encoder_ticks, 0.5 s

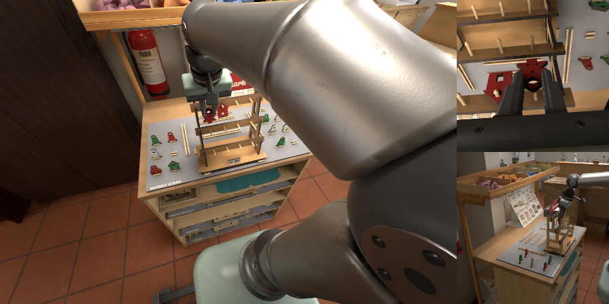R joints 4 -12 14 109 0 67 10, 416 71 252, 27 0 -96, 0 100 0, 20. Torso joints 394. Base. Camera 7 129 551, 62 -18 -76, -28 -96 0
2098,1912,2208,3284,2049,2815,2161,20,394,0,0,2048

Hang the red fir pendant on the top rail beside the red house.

2098,1937,2204,3263,2054,2807,2151,0,394,0,0,2048
